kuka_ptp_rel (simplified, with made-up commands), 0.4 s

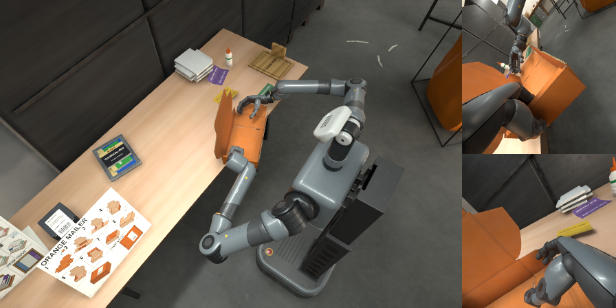R joints 12 76 -27 103 140 -27 9, 565 -247 961, 3 93 -36, 99 -7 -10, 62, tips 17 7 124, 27 86 125, 6 86 125, -16 87 121. L joints 41 55 -64 133 36 -59 15, 455 13 937, 24 10 -97, -37 93 0, 4, tips 17 -36 123, 24 -56 125, 6 -57 124, -13 -56 121. Torso joints 686. Base. Camera 11 598 2237, 32 -40 -86, -82 -57 -4

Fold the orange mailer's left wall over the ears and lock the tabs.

R: PTP_REL {A1 0.06, A2 -0.02, A3 -0.06, A4 -0.02, A5 -0.05, A6 0.01, A7 0.05}
R: GRIP(62.1)
L: PTP_REL {A1 3.30, A2 5.73, A3 1.99, A4 -4.38, A5 15.42, A6 8.16, A7 -15.40}
L: GRIP(0.0)
